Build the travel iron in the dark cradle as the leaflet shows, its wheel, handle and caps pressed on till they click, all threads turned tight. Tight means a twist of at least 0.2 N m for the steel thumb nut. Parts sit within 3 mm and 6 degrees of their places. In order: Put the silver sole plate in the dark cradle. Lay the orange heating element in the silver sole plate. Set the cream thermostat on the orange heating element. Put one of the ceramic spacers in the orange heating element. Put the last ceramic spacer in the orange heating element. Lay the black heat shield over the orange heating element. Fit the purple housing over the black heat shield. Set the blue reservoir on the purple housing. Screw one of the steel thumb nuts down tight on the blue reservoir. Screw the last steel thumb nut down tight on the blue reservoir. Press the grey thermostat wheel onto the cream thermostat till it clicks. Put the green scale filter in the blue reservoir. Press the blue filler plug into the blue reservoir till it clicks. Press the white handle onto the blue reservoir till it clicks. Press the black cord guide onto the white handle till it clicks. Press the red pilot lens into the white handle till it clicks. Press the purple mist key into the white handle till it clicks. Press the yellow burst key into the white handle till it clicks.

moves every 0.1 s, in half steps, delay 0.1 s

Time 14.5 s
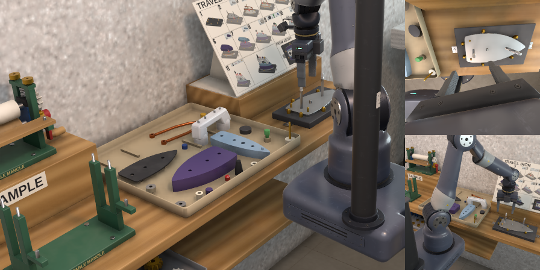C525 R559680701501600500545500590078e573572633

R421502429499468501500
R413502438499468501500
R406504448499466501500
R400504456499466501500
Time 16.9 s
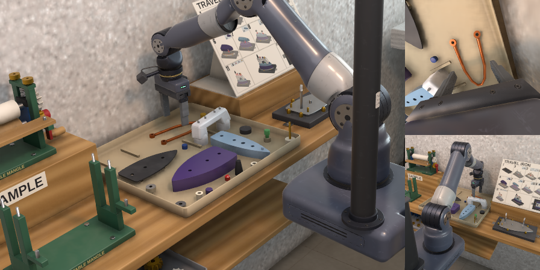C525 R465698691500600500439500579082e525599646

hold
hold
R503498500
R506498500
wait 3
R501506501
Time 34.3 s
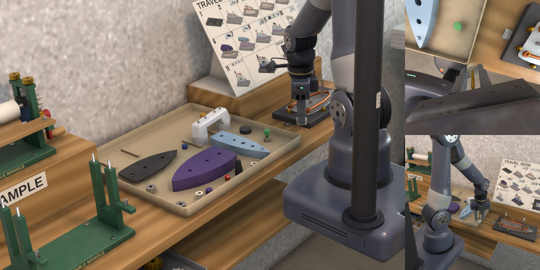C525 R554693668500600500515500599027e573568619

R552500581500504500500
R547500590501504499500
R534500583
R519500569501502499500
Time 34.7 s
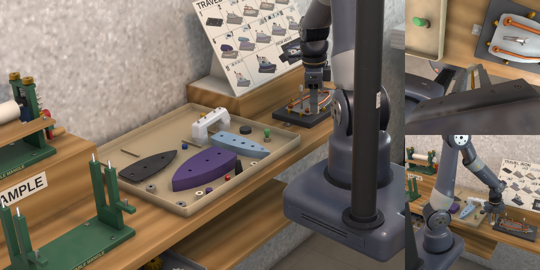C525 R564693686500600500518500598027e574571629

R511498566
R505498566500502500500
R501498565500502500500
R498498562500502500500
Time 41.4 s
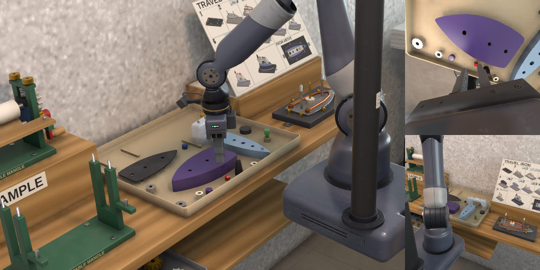C525 R495693614501600501506499600025e551572607

R447512426
R464508451499498501500
R480504472
R491500489
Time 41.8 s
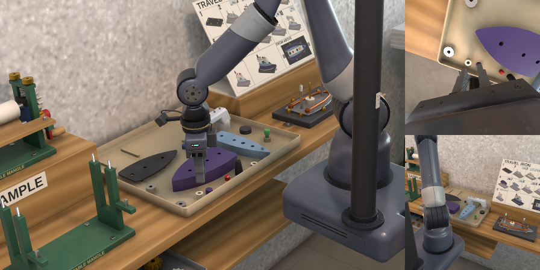C525 R484696598500600501504499600025e542575602

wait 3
R501500501
hold
R503500503
hold
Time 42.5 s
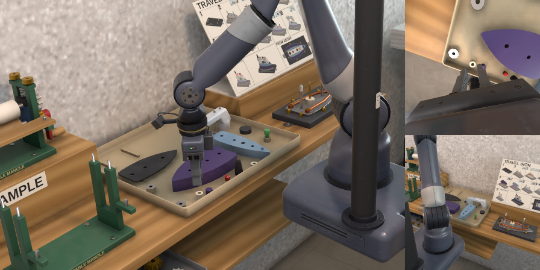C525 R483696597500600500504500600025e541575601

hold
hold
R501516501500500500503
R500530503
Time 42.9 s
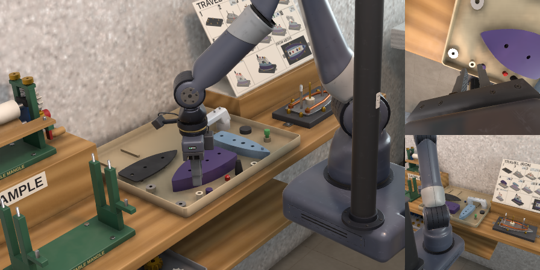C525 R483696597500600500504500600026e541575601

R499536501
R501532501
R503528500
R501524501
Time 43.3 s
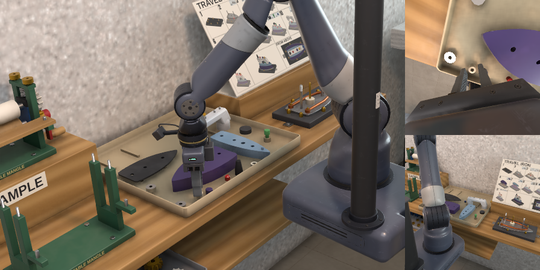C525 R483704597500600500504500600028e535578601

R501514501
hold
hold
R501498501500500500484
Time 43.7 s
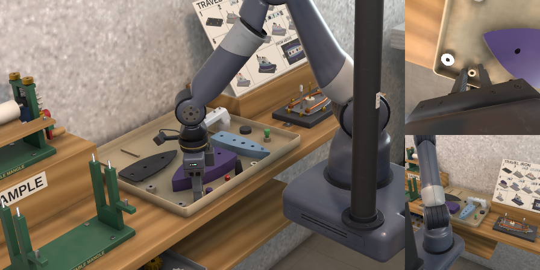C525 R483707597500600500504500600028e533580601

hold
hold
hold
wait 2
R503484500
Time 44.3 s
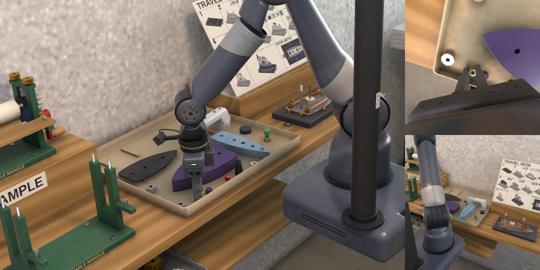C525 R483707597500600500504500600017e533580601

R503466503
R512450517
R525444535
R542456560500502500500
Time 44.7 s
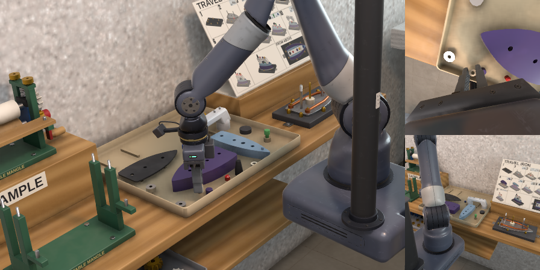C525 R484700598500600500504500600017e538577602

R556472580500504500500
R562480588500504500500
R562482591500504500500
R564482592501504499500
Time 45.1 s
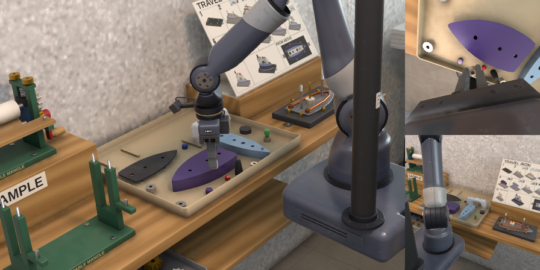C525 R494693614500600499506501600017e551572607

R562484591501504499500
R562484591501504499500
R562484591501504499500
R564482592503504500500
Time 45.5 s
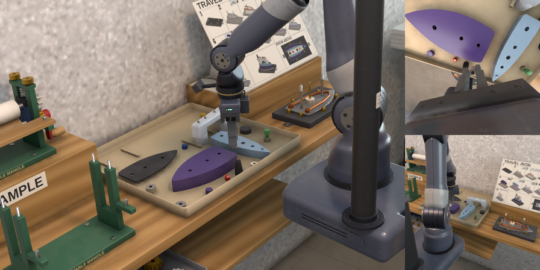C525 R507689634500600499509501600017e561569612

R562482591503504500500
R561484590501504499500
R561484593501506499500
R562482594
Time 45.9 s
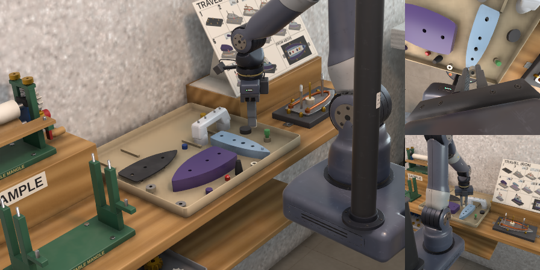C525 R520686653500600500512501599017e567568614

R564482592500504500500
R561484593500504500500
R561484593501504499500
R562484594501504499500
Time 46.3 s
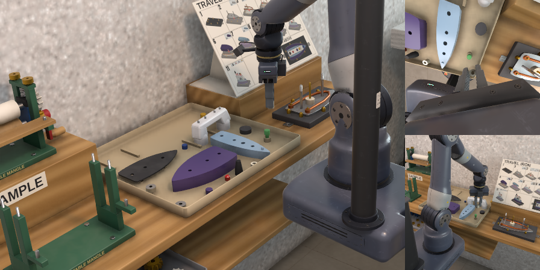C525 R533682673499600499515501599017e569569619

R564484592501504499500
R562484591501504499500
R561484593501504499500
R555488584501504499500
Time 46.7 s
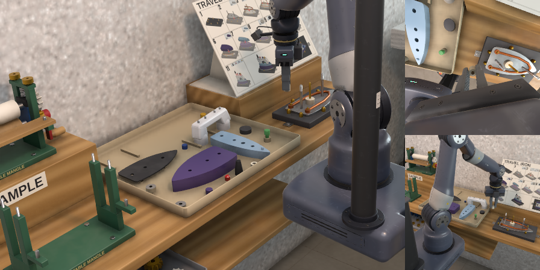C525 R546678693499600500518501598017e570571628

R548494569
R529508542501502499500
R513518521
R504514507
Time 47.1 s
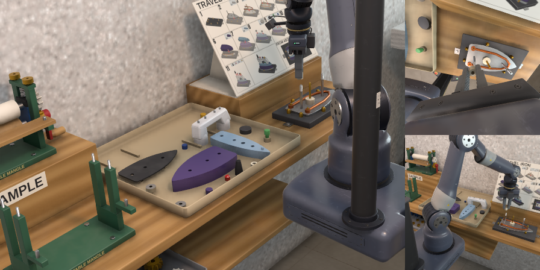C525 R556677708500600500520500598017e572574638

R503506500500500500500
hold
hold
hold
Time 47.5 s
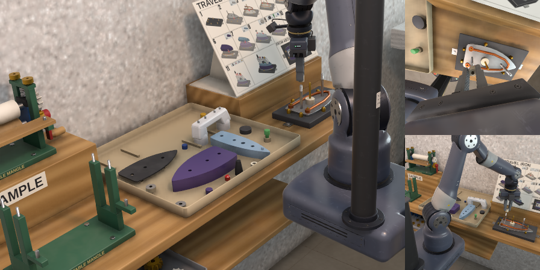C525 R557680709500600500521500598017e572575639

hold
R499498499
hold
R500498497
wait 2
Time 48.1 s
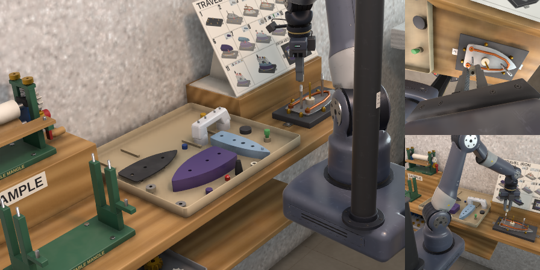C525 R556679708500600500521500598017e572575639

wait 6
R500508500
R501516499
R500522497
R500522497
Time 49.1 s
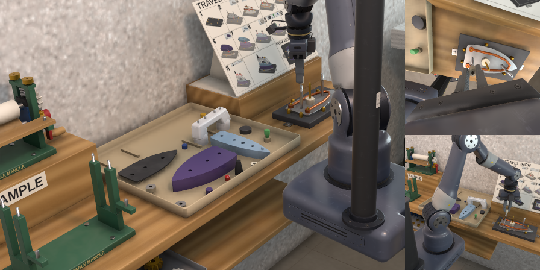C525 R556681708500600500521500598017e572575640

R500522500
R500520500
R501520499
R501516499
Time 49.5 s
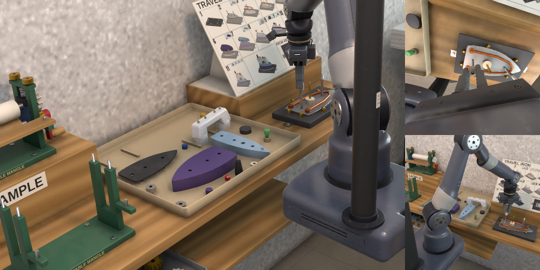C525 R556686708500600500521500598017e571576643

hold
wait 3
R504506499
R506506497
R503506497
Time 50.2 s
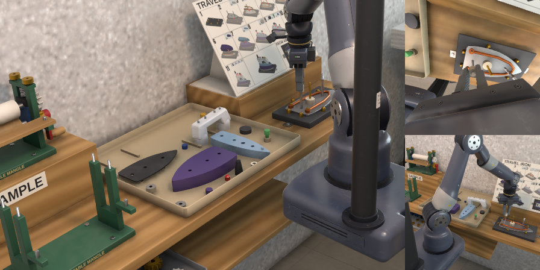C525 R556687708500600500521500598017e571577643

R497500497
R494498500
R494498503
R499498504
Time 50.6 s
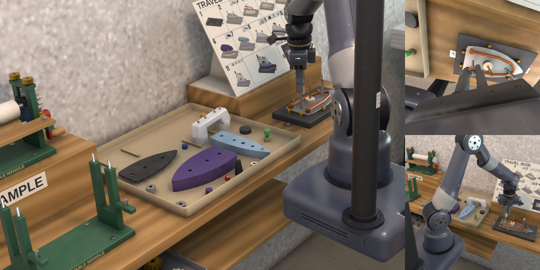C525 R556688708500600500521500598017e571577643

R503498503
hold
R501500499
R500500497
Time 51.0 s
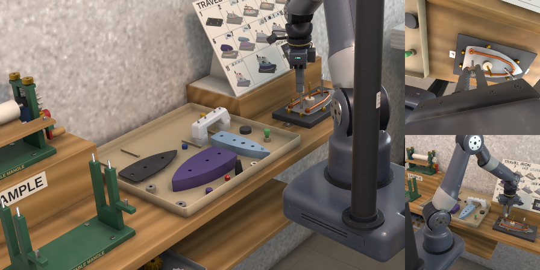C525 R556688708500600500521500598017e571577644

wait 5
R501500499
hold
hold
hold
R500510500
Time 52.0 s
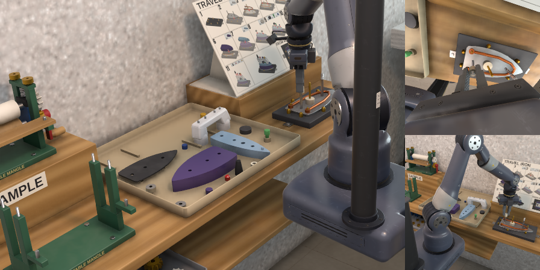C525 R556688708500600500521500598017e571577644

R500522500
R501534499
R501540499
R500540500
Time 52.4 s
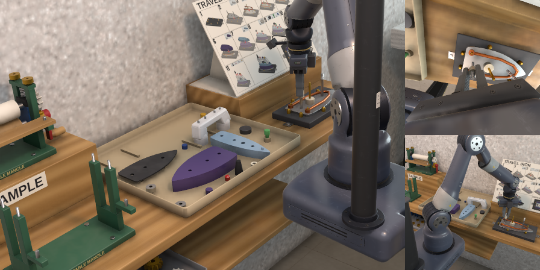C525 R556693708500600500521500598017e570578646

R500534500
R501528499
R501518499
hold
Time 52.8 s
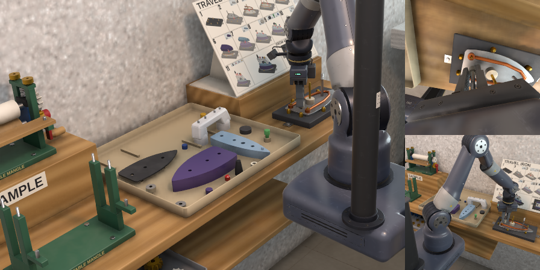C525 R556701708500600500521500598017e569581651

R499504499
hold
hold
R500504500499500501513
hold
